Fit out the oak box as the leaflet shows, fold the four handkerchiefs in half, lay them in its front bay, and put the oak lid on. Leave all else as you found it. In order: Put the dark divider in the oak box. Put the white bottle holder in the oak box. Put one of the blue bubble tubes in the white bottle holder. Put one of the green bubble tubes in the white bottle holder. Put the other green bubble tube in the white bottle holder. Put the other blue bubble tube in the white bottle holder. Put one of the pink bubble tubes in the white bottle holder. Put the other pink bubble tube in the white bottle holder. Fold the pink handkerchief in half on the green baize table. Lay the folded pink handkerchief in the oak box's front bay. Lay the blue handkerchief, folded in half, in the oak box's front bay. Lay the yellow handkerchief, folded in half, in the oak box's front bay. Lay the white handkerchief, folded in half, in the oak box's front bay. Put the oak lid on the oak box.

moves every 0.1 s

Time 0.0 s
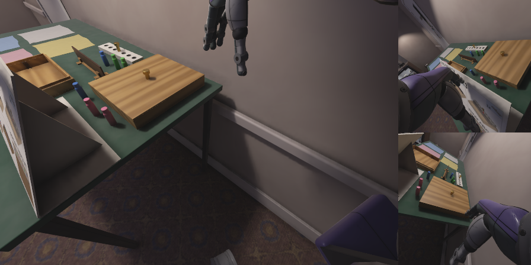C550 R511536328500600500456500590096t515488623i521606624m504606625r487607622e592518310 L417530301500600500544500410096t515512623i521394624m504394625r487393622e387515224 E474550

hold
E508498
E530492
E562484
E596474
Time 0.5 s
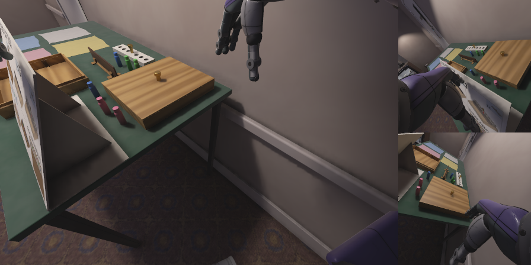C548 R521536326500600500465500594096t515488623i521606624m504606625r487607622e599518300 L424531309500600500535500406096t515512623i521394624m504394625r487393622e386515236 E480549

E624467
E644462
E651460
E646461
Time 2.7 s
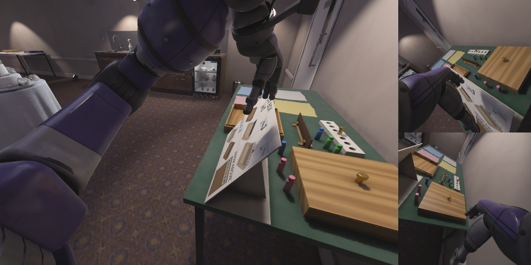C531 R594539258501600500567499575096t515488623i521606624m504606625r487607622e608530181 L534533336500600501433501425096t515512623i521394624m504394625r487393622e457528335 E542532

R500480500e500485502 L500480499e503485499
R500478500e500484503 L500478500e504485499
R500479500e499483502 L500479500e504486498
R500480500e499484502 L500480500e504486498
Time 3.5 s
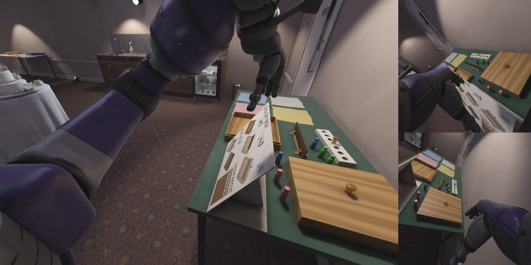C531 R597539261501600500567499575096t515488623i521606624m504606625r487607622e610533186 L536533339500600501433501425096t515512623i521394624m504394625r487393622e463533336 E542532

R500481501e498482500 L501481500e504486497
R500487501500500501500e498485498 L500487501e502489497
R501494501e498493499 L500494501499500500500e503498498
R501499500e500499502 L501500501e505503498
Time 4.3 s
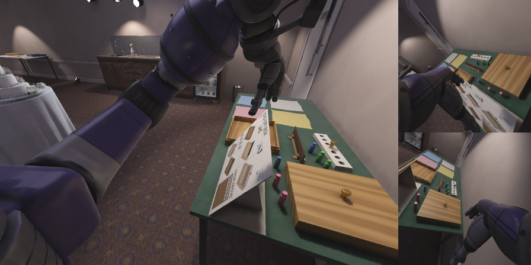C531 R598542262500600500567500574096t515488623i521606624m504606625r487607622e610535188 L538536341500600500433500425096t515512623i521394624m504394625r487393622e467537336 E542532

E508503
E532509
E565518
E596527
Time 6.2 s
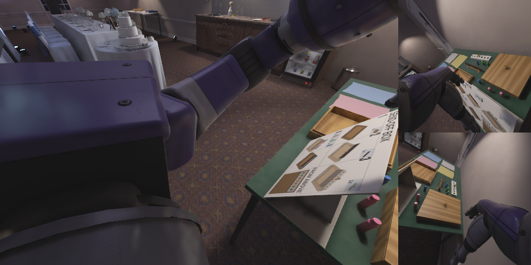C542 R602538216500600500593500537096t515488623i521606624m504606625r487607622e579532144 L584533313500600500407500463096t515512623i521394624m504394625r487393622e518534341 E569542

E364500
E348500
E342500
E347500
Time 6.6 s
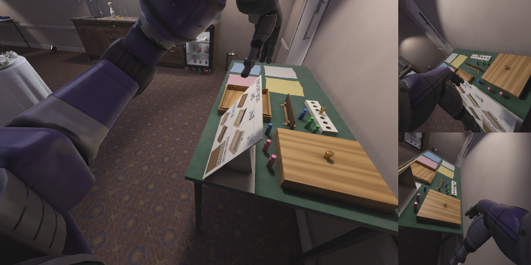C542 R593538276500600500556500583096t515488623i521606624m504606625r487607622e615532204 L523533346500600500444500417096t515512623i521394624m504394625r487393622e453534332 E534542

E363500
E389500
E420500
E454500
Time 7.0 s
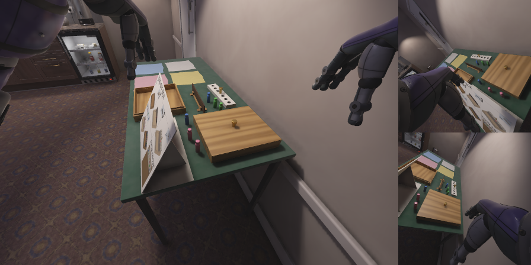C542 R558538317500600500507500600096t515488623i521606624m504606625r487607622e613532265 L463533342500600500493500400096t515512623i521394624m504394625r487393622e409534295 E504542

hold
hold
hold
hold
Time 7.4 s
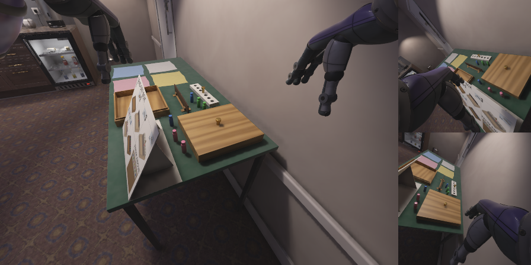C542 R552538321500600500500500600096t515488623i521606624m504606625r487607622e611532273 L455533339500600500500500400096t515512623i521394624m504394625r487393622e404534288 E500542

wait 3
B500502500
B499504499
B499507498
B499509498
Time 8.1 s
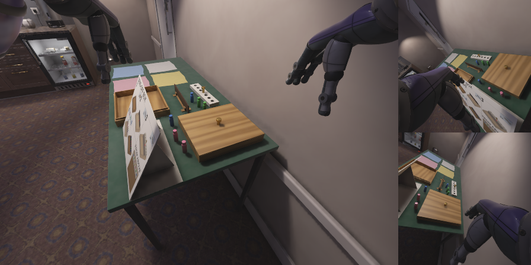C542 R552538321500600500500500600096t515488623i521606624m504606625r487607622e610532273 L455533339500600500501500400096t515512623i521394624m504394625r487393622e404534288 E500542

B498512497
L500500500 B498514497
B497516496
B497519495
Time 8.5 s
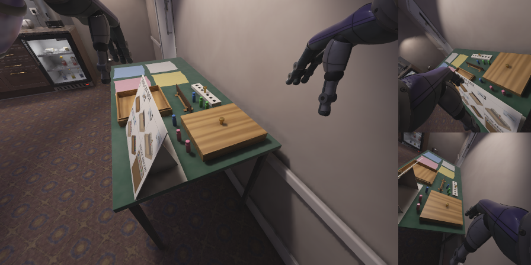C542 R552538321500600500500500600096t515488623i521606624m504606625r487607622e610532273 L455533339500600500501500400096t515512623i521394624m504394625r487393622e404534288 E500542

B497521495
B497524494
B496525494
B495527493
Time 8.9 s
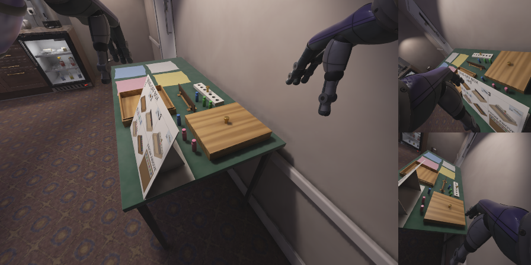C542 R552538321500600500500500600096t515488623i521606624m504606625r487607622e611532273 L455533339500600500500500400096t515512623i521394624m504394625r487393622e404534288 E500542

B495529493
B495531493
B495533493
B495535492
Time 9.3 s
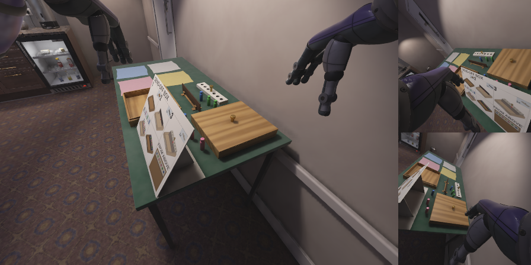C542 R552538321500600500500500600096t515488623i521606624m504606625r487607622e610532273 L455533339500600500501500400096t515512623i521394624m504394625r487393622e404534288 E500542

B495535491
B495536491
B494538491
L499500500 B494539491
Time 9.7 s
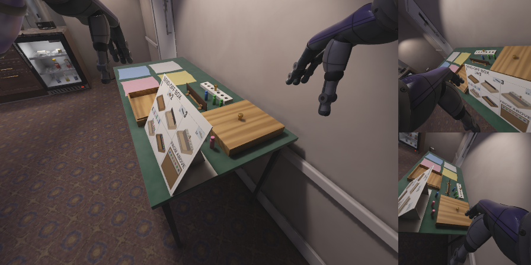C542 R552538321500600500500500600096t515488623i521606624m504606625r487607622e610532273 L455533339500600500501500400096t515512623i521394624m504394625r487393622e404534288 E500542

B494539490
B494540490
B494542490
B494541491
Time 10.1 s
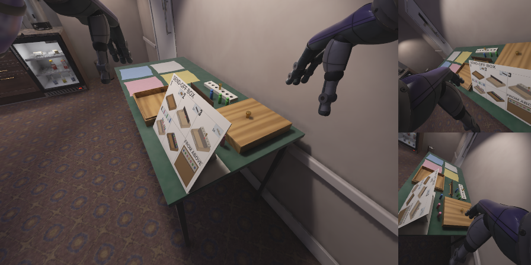C542 R552538321500600500500500600096t515488623i521606624m504606625r487607622e610532273 L455533339500600500501500400096t515512623i521394624m504394625r487393622e404534288 E500542

B494541490
B494541490
B494542490
B494541490
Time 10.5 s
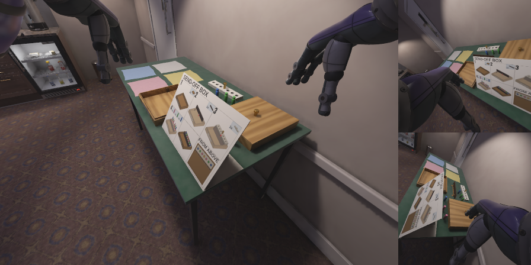C542 R552538321500600500500500600096t515488623i521606624m504606625r487607622e610532273 L455533339500600500501500400096t515512623i521394624m504394625r487393622e404534288 E500542

B494541490
B494540490
B494539491
B494538491
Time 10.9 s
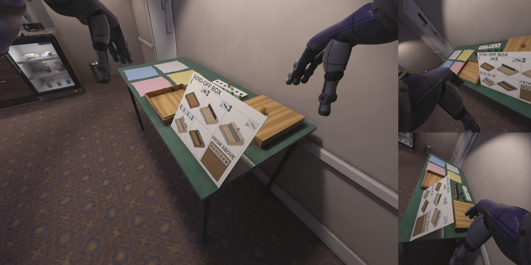C542 R552538321500600500500500600096t515488623i521606624m504606625r487607622e611532273 L455533339500600500501500400096t515512623i521394624m504394625r487393622e404534288 E500542

B494537491
B494537491
B495535492
B495533492
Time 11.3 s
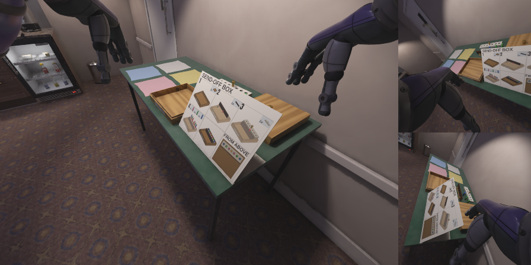C542 R552538321500600500500500600096t515488623i521606624m504606625r487607622e609532273 L455533339500600500500500400096t515512623i521394624m504394625r487393622e403534288 E500542

B495531492
B495530493
B496528494
B496526494
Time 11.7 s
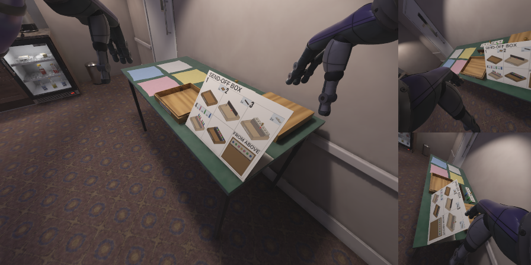C542 R552538321500600500500500600096t515488623i521606624m504606625r487607622e611532274 L455533339500600500500500400096t515512623i521394624m504394625r487393622e405534288 E500542

B497524494
B497522494
B497520495
B497517496
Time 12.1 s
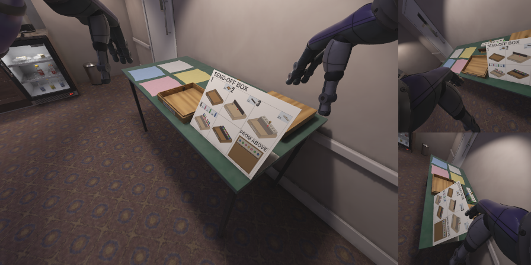C542 R552538321500600500500500600096t515488623i521606624m504606625r487607622e611532273 L455533339500600500500500400096t515512623i521394624m504394625r487393622e404534288 E500542

B497515497
B498513497
B499510497
B499507498
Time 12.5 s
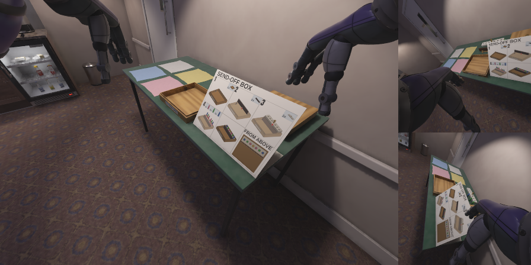C542 R552538321500600500500500600096t515488623i521606624m504606625r487607622e611532274 L455533339500600500500500400096t515512623i521394624m504394625r487393622e405534288 E500542

B499505499
hold
B500501499
B501503496
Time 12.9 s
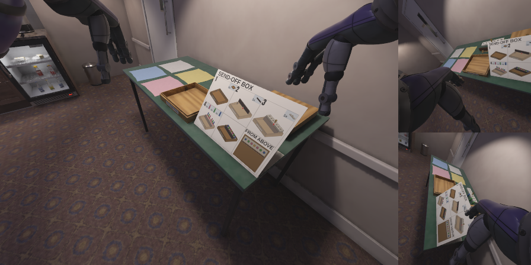C542 R552538321500600500500500600096t515488623i521606624m504606625r487607622e611532273 L455533339500600500500500400096t515512623i521394624m504394625r487393622e405534288 E500542

B503506493
B505509489
B506512486
B507515483
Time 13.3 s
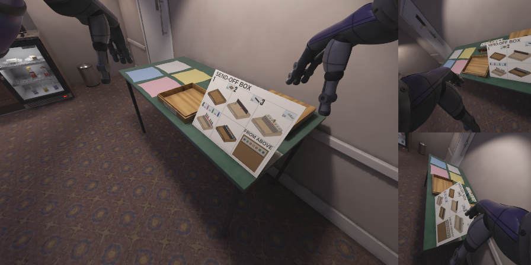C542 R552538321500600500500500600096t515488623i521606624m504606625r487607622e611532273 L455533339500600500501500400096t515512623i521394624m504394625r487393622e404534288 E500542

B508518480
B509521476
B510523473
B512524471
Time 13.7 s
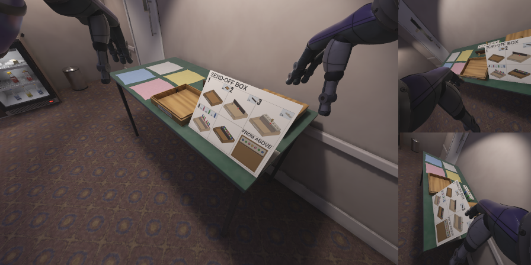C542 R552538321500600500500500600096t515488623i521606624m504606625r487607622e610532273 L455533339500600500501500400096t515512623i521394624m504394625r487393622e404534290 E500542

B513526469
B514529465
B515532463
B516533462
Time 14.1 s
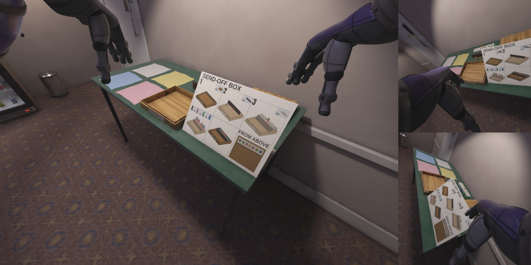C542 R552538321500600500500500600096t515488623i521606624m504606625r487607622e611532273 L455533339500600500501500400096t515512623i521394624m504394625r487393622e404534288 E500542

B517535459
B518536457
B519537455
B519537455
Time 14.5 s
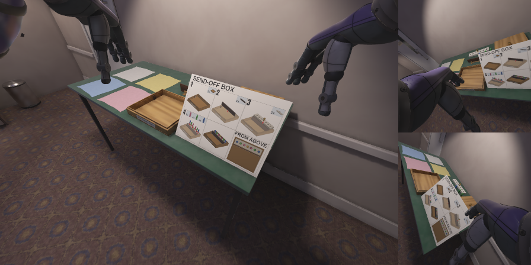C542 R552538321500600500500500600096t515488623i521606624m504606625r487607622e611532273 L455533339500600500501500400096t515512623i521394624m504394625r487393622e405534288 E500542

B520539454
B520540453
B519539453
B520540452
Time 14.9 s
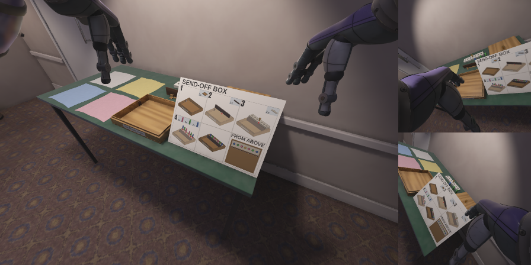C542 R552538321500600500500500600096t515488623i521606624m504606625r487607622e610532272 L455533339500600500501500400096t515512623i521394624m504394625r487393622e404533290 E500542

B520540452
B520540453
B520540453
B520540453
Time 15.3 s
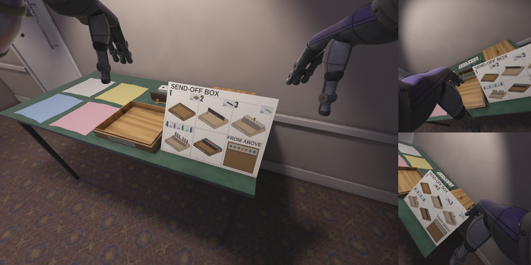C542 R552538321500600500500500600096t515488623i521606624m504606625r487607622e611532274 L455532339500600500500500400096t515512623i521394624m504394625r487393622e404534288 E500542

B519538455
B518537456
B518536457
B517535458
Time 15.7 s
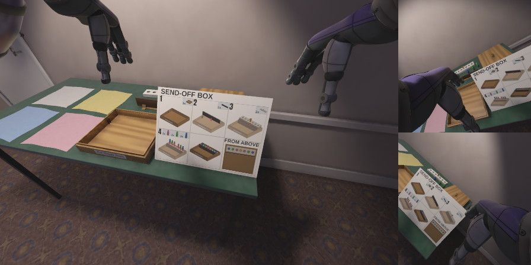C542 R552538321500600500500500600096t515488623i521606624m504606625r487607622e611532274 L455533339500600500500500400096t515512623i521394624m504394625r487393622e404534288 E500542

B517533460
B515530464
B514529466
B513528467
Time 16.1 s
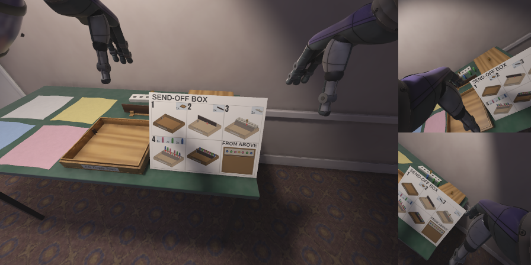C542 R552538321500600500500500600096t515488623i521606624m504606625r487607622e610532273 L455533339500600500500500400096t515512623i521394624m504394625r487393622e404533288 E500542

B512525471
B511522474
B510520476
B508517479
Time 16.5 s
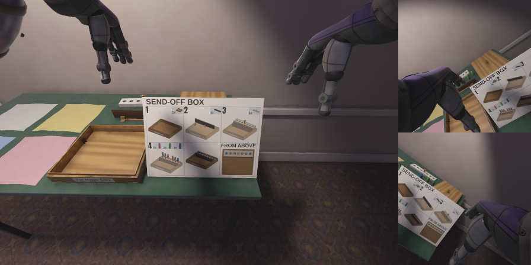C542 R552538321500600500500500600096t515488623i521606624m504606625r487607622e611532273 L455533339500600500500500400096t515512623i521394624m504394625r487393622e405533288 E500542

B506515483
B505512486
B504509489
B503506492
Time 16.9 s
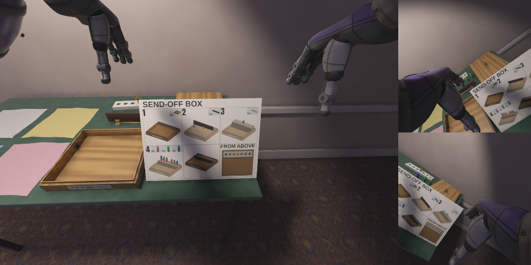C542 R552538321500600500500500600096t515488623i521606624m504606625r487607622e611532273 L455533339500600500500500400096t515512623i521394624m504394625r487393622e405534288 E500542

B502504496
hold
hold
hold
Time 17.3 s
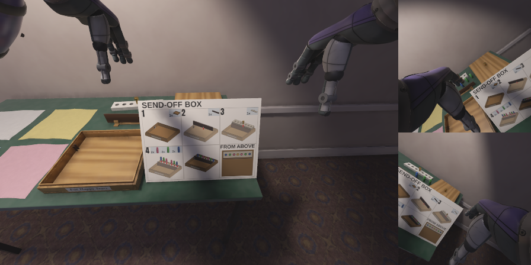C542 R552538321500600500500500600096t515488623i521606624m504606625r487607622e611532273 L455533339500600500500500400096t515512623i521394624m504394625r487393622e405534288 E500542

hold
hold
hold
hold
B501503500
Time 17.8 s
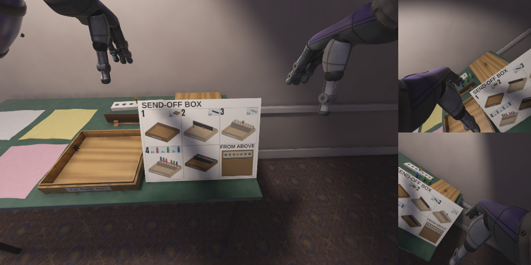C542 R552538321500600500500500600096t515488623i521606624m504606625r487607622e611532273 L455533339500600500500500400096t515512623i521394624m504394625r487393622e404534288 E500542

B502507500
B503511500
B503514501
B504517501
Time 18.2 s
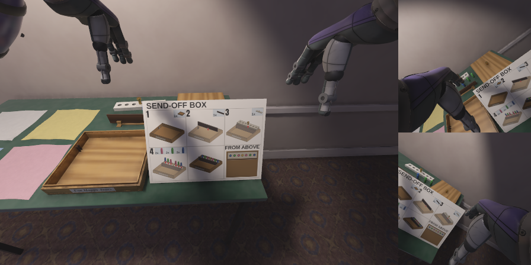C542 R552538321500600500500500600096t515488623i521606624m504606625r487607622e611532273 L455533339500600500501500400096t515512623i521394624m504394625r487393622e404534288 E500542

B505521501
B507524500
B507526501
B508529501
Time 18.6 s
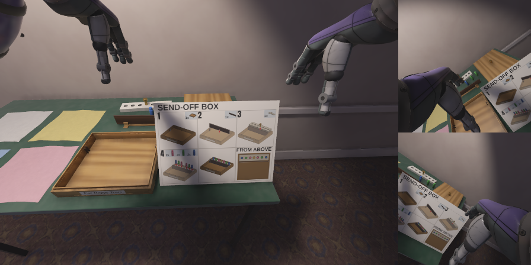C542 R552538321500600500500500600096t515488623i521606624m504606625r487607622e612532273 L455533339500600500501500400096t515512623i521394624m504394625r487393622e406533287 E500542

B508531501
B509533501
B509536501
B509537501
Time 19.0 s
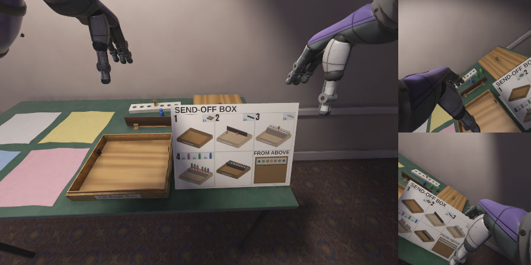C542 R552538321500600500500500600096t515488623i521606624m504606625r487607622e613532273 L455533339500600500501500400096t515512623i521394624m504394625r487393622e406533287 E500542

B510538501
B510538501
B511540501
B511540501
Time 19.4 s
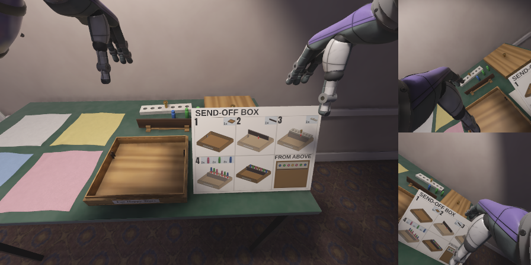C542 R552538321500600500500500600096t515488623i521606624m504606625r487607622e613532273 L455533339500600500501500400096t515512623i521394624m504394625r487393622e407534287 E500542

B510540502
B510541502
B510540501
B510538501
